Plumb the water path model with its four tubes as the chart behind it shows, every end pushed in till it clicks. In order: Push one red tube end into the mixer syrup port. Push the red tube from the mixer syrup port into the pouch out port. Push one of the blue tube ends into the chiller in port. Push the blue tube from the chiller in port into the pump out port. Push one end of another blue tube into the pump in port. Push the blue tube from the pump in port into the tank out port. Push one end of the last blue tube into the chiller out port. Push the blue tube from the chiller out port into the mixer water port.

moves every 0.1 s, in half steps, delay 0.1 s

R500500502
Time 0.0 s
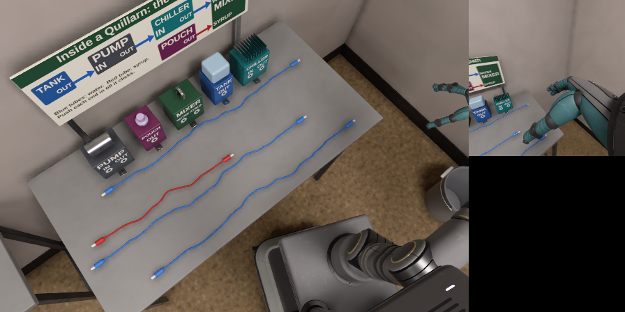C569 R621677349432568529530490595080t513490603i518589604m503590605e590665259

Rm500499500
Ri498500500m500484499
Ri496500500m500463488
Ri496500500m501453468
Ri497500500m502465463
hold
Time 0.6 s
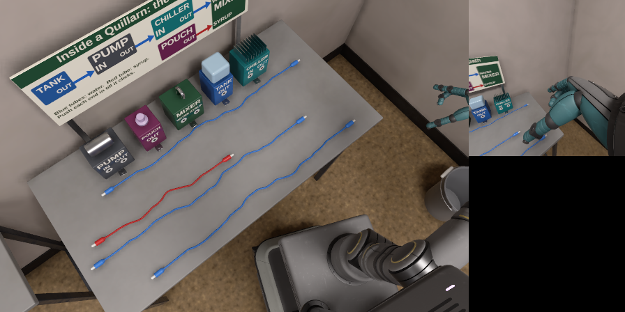C569 R621677349432567529530490595064t513490603i514589604m504545584e590665259

hold
Rm500498494
Rm500500496
R500500504m500500497
R500500512500502502500
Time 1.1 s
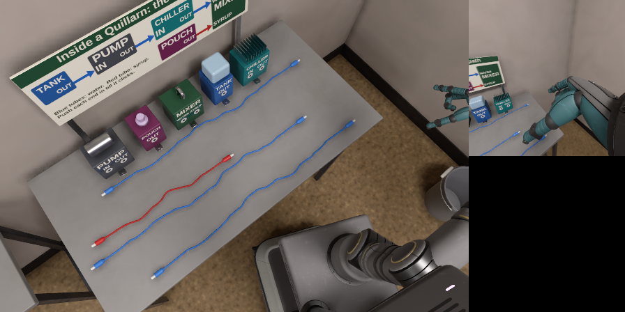C569 R621677349432567529530490595060t513489603i513589604m505536563e590665259

R501500524502506504500
R503500542504512506500
R503500558508518510500
R502502576510524514500
R502502590513530520500e516498512
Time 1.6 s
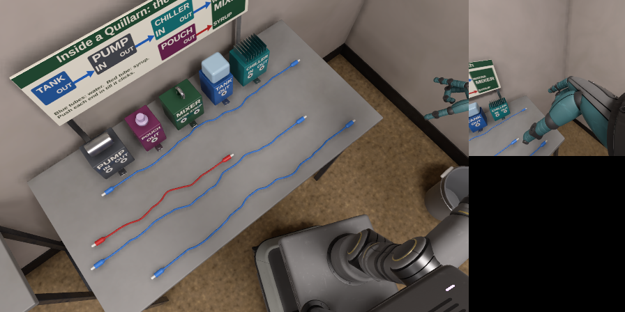C569 R622676356432564535537489592060t513489603i513589604m505536563e591665261

R501504604513536524500e518498514
R501506612513540528500e520496517
R501512618513546532500e517496524
R499520620513552536500e517496528
R499528616513558540500e513498530
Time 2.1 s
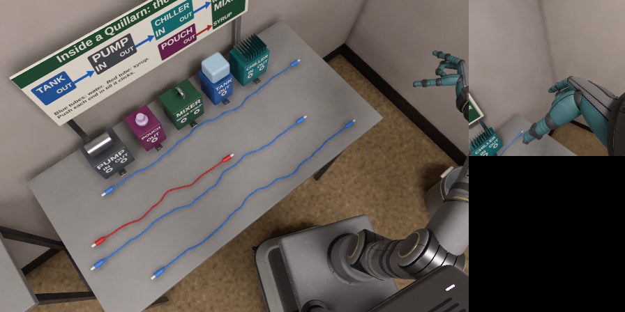C569 R622677377434548557561490579060t513489603i513589604m505536563e595664264

R497538608511564542500e511498532
R496552596509568542500e509498536
R494564580507572542500e505500540
R492578562505576540500e503500542
R489588540503578538500
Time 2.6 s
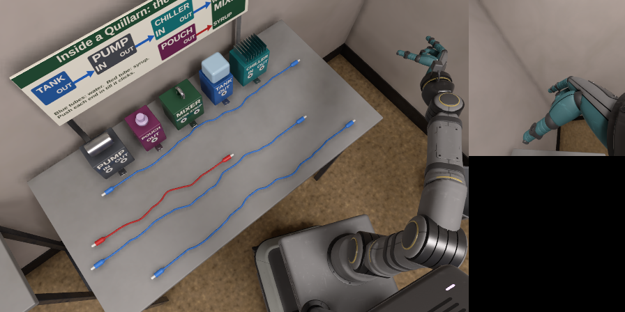C569 R623685398455527585589507545060t513489603i513589604m505536563e597664271

R487594522501582534500
R486594510501586532500
R486598504499592530500
R480610503493596532500
R466626491487598530500e457540625
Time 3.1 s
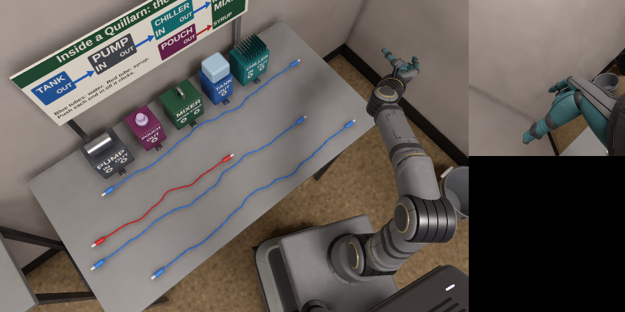C569 R622704403504520598595530490060t513489603i513589604m505536563e596665283

R445640473477596531500e445554625
R423646448469592525500
R406644426460586519500
R394634411454578515500
R389620403452570511500
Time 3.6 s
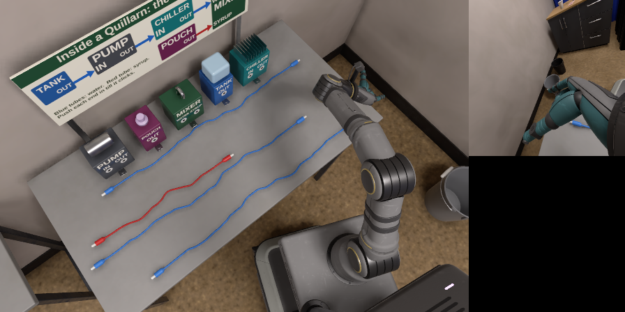C569 R611732394555541573563537431060t513489603i513589604m505536563e586675306

R389600403452560507500
R398582407452550503500e447568549
R410562416456540501500
R424546428462532501500
R441532446470524499500
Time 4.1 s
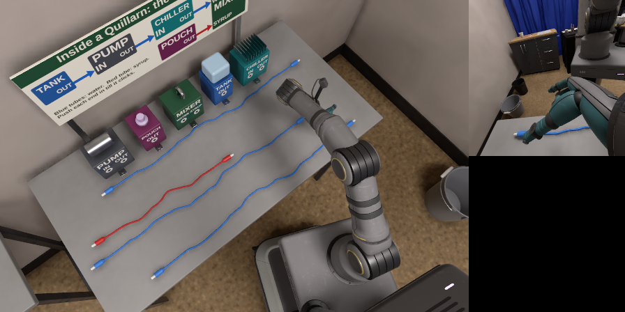C569 R590751374574560531530512405060t513489603i513589604m505536563e576688319

R459522461478516501500
R477512479486510500500
hold
R498500496
hold
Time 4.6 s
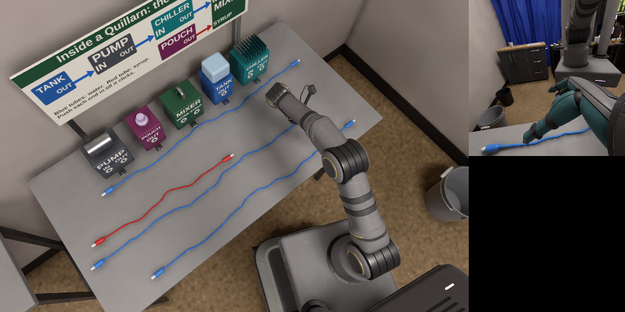C569 R583754367576563516521500402060t513489603i513589604m505536563e572694322

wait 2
R502500502
hold
B501503502
B503511511
B505524524
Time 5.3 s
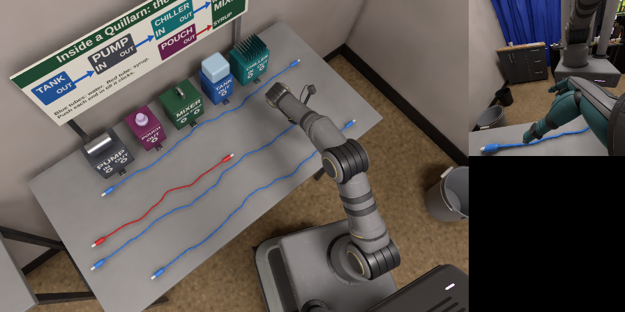C569 R583754367576563517521500402060t513489603i513589604m505536563e572694322

B508539538
B510551549
B511560557
B512564562
B512566564
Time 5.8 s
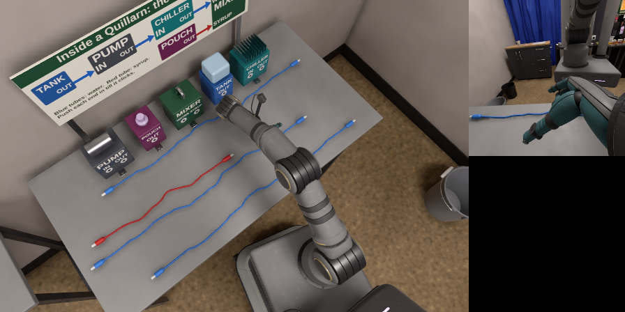C569 R543755361572563528536500407060t513489603i513589604m505536563e544694316

B512564563
B510559557
B509550548
B507538537
B506524524
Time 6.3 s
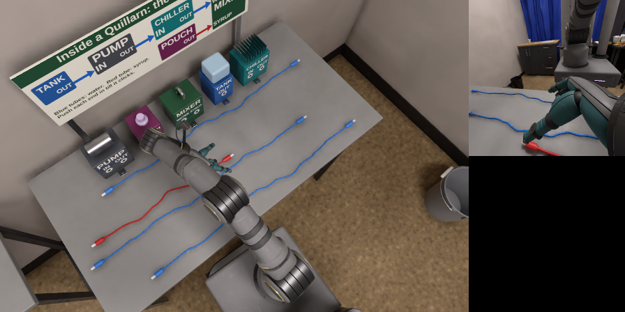C569 R494755344566563542553500415060t513489603i513589604m505536563e502694299

B503510511
hold
hold
hold
hold
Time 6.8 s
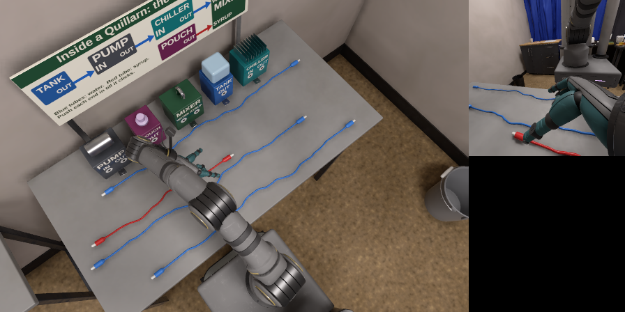C569 R488754341564563543556500417060t513489603i513589604m505536563e494694295

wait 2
R502508504t500503501i500497501
R504518508t500509501i500492501
R506536516498500502500t500511501i500489501
R511552522t500512500i500487500
R513570530t500511500i500488500
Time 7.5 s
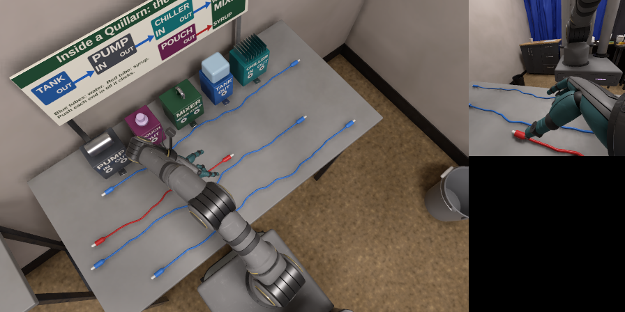C569 R488757342564563543556500417048t513497605i513581605m505536563e494696295

R515580534498498502500t500512500i500487500
R515578534498498502500t500514500i500487500
R513570530498498504500t500512500i500488500
R509552522t500509500i500490500
R506536516498500502500t500509500i500495500
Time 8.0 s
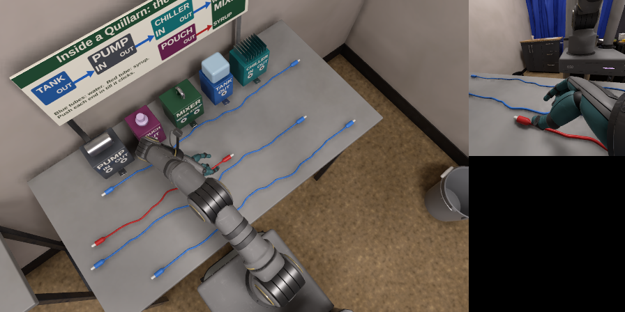C569 R491773348563565543556500417018t513517605i513560605m505536563e493707301

R504520510t500503500i500496500
Rt500504500
Rt501509497i501489497m500500499
Rt500502500i500499500
hold
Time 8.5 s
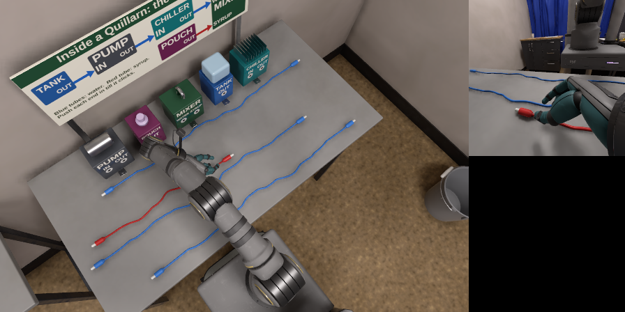C569 R491776350563565542556499417007t513525604i513552605m505536563e492709302

Ri499505501
R502502502
R506508504m500500501
R512518508
R520530511
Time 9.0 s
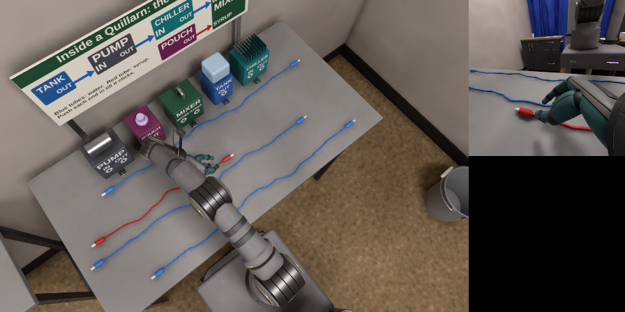C569 R491777350563565542556499417008t513524605i513554605m505536562e492709303

R524538513
R526542515
R522536513
R516526512
R510516508
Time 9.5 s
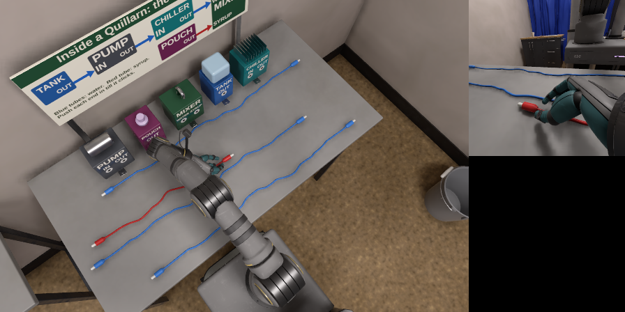C569 R496784352563565542556499417009t513524605i513554605m505536563e493713305

R506508504
hold
Rt499500500
hold
Rt498500500
Rt498504500i500499501
Rt499506500i500496501
hold
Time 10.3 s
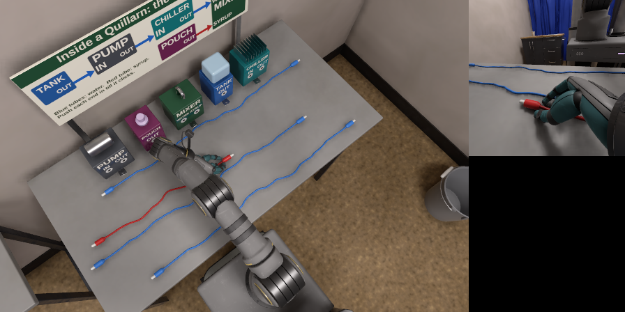C569 R497786353563565542556500417008t514524605i513554605m505536563e494714305

R502502502t499506500i501493500
Rt499506499i501492499
Rt499506500i501492499
Rt499505498i501493498m500500499
Rt500512496i502486495m500500498
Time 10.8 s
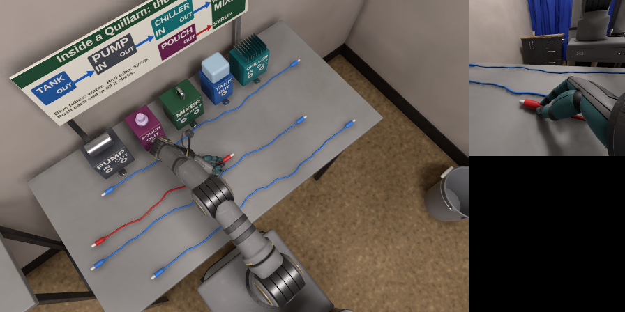C569 R497786353563565542556500417000t514531605i514548606m505536563e494714305

Rt499510497i501489497m500500497
R502494500
R502486500500498502500m500500498
R500474504500494502500t500512496i502489496
R500462506500488500500
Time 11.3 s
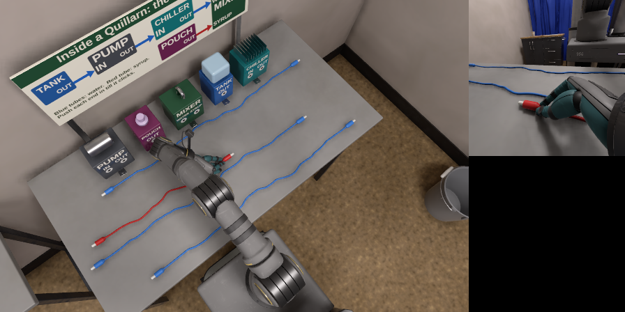C569 R497785353563565542556500417000t514530606i513546606m505536560e494713305

R500454510500480500500m500500499
R500452516500470500500m500500498
R501458522500462500500
R501464528498454500500
R501472532498452500500
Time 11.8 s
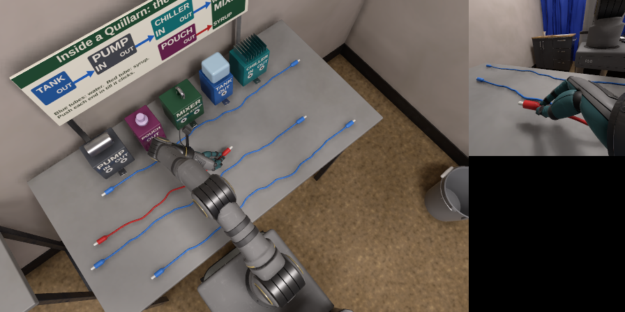C569 R497777356555566551568500427000t514531605i513547606m505536558e495704302

R499478536498450502500
R499482538500450502500
R499486540500448502500m500501499
R499486540500448500500e511460476
R499486540498448500500
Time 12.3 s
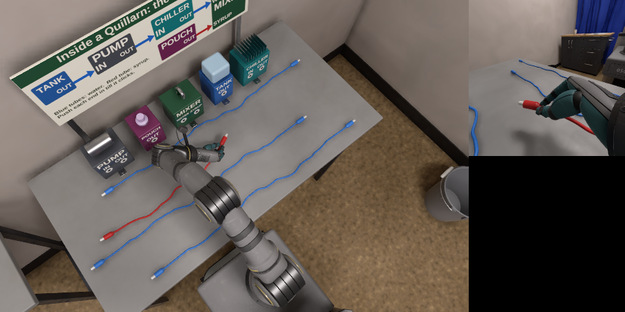C569 R496773363534566566589500454000t514531605i513547606m505537557e497695298

R497488538498448500500
R497492536498450500500
R495496532498450500500
R493500530500450500500
R491506526500448500500
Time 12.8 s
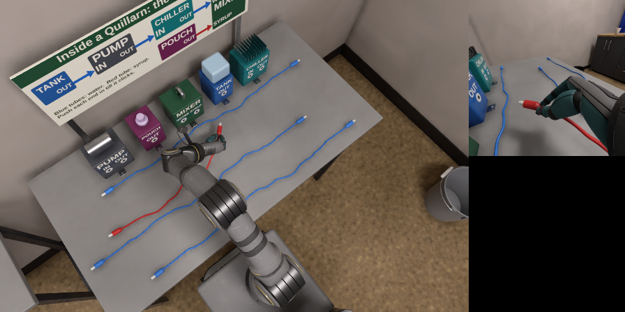C569 R494771371509567573599500488000t514531605i513547606m505537556e500688294

R491510524498448500500
R489512522498448500500
R489510522498448500500
R489510522500448502500
R489510522498450502500
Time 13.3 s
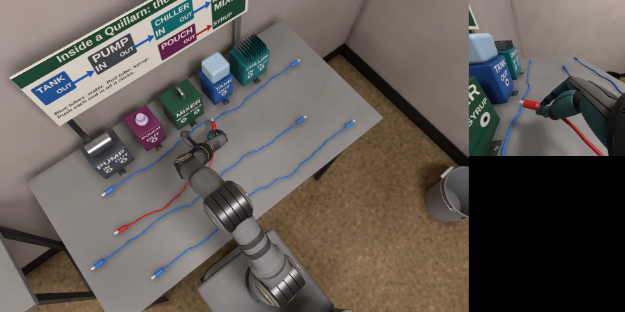C569 R492772376483568572597500523000t514531605i513547606m505537556e503684292

R491512522498454500500
R490510518498460500500
R494508514500468500500
R496506508500478500500
R498502506500486500500
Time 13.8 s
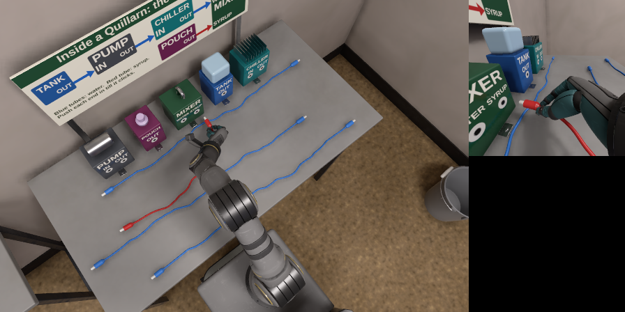C569 R489775380461568562585500553000t514531605i513547606m505537556e506683293

hold
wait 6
R500498502
hold
hold
hold
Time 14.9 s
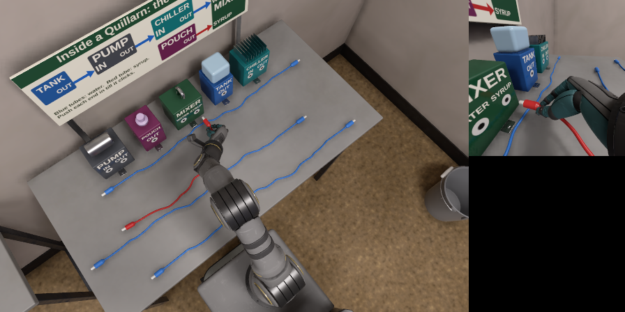C569 R488775381458568560582500557000t514531605i513547606m505537556e507683293

R494500510504494504500
R486502518508490508500
R483502524
R481500523
R484500518
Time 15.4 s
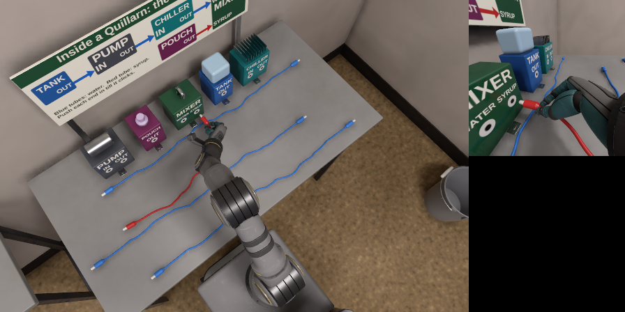C569 R486775383454565561580501560000t514531605i513547606m505537556e507684295

R486500516
R490500514
R492498512
R494498510
R494500510502500502500
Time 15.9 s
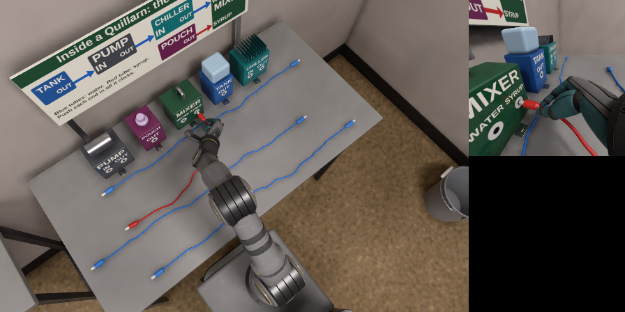C569 R484775386453564561580501560000t514531605i513547606m505537556e506686296

R496502508512500508500
R496502504522500515500
R496504502531498523500
R494504502533498527500m500500501
R494506504535498529500
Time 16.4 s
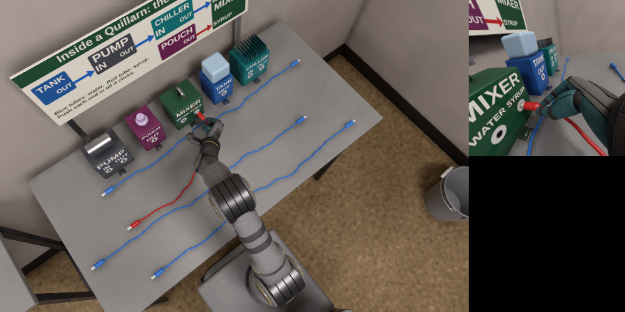C569 R483775387449554567580500560000t514531605i513547606m505537556e505688298

R492506504535500529500
R492506506537500529500t500511497m500499501
R490504506535498527500
R490502508527498519500
R488500510m500500501
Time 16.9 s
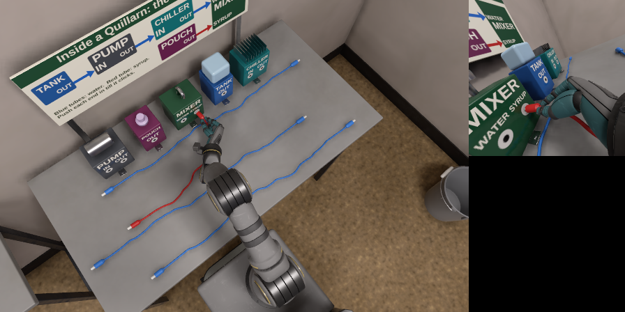C569 R483775388442526577580500560000t513532605i513547606m505536558e504695303

R486498514
R482498516
R480496519
R478498519
R477498521
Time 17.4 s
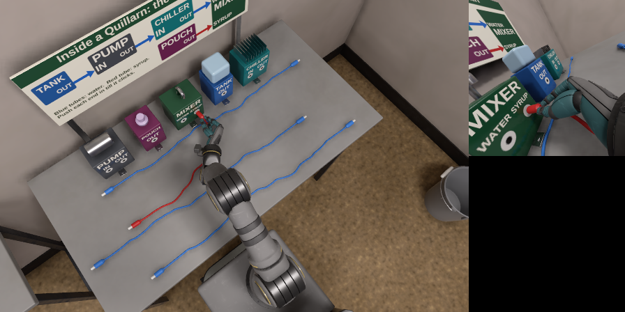C569 R482775389441521578580500560000t512532605i513548607m505537558e503698305

R475498523
R477498521
hold
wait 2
R494498506
R504500498500500500500
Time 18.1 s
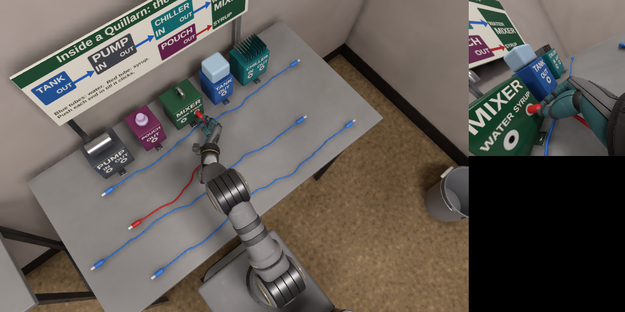C569 R481775389441522578580500560000t510532605i513548606m505537558e503699305

R506500496
hold
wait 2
Rm500500499
hold
Rm500500498
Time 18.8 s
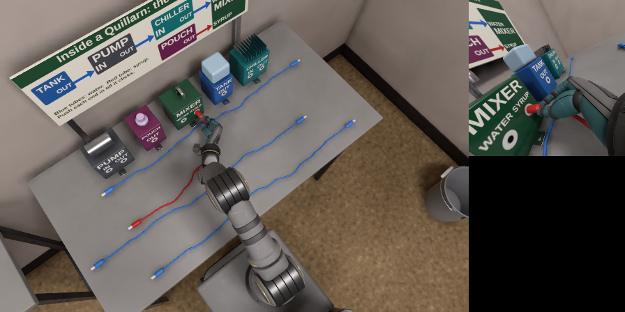C569 R481775389441522578580500560000t511532605i514547606m505537558e503698305

hold
Rt502506498i501493498m500500501
Rt502499499i500501499m500500503
Rt501493499i499507499m500500505
Rt501493499i499507499m500500505
Ri499507499m500500503
Ri500503500m500501502
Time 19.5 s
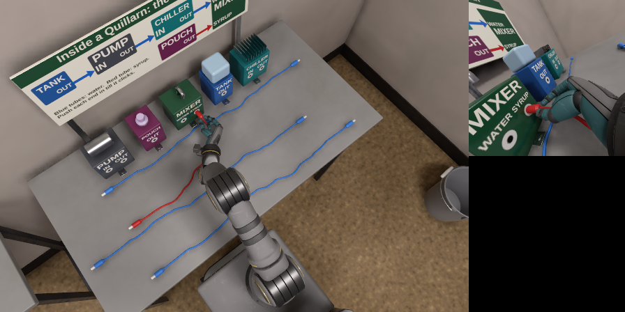C569 R482775389441522578580500560004t512527605i513552605m505536561e503698305

hold
R500498502
R502492500
R502482496
R502470486498496500500
R495462474498490498500m500499500
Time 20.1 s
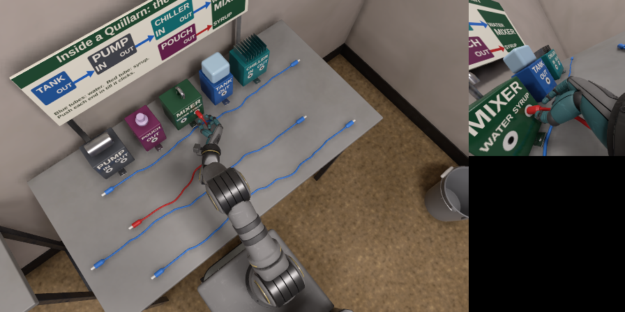C569 R482774389441522578580500560009t513524604i513555605m505537563e503697304

R485456456496480496500m500499499
R475456443494470494500
R464460429492462492500
R456466421492456490500
R448474415492452488500
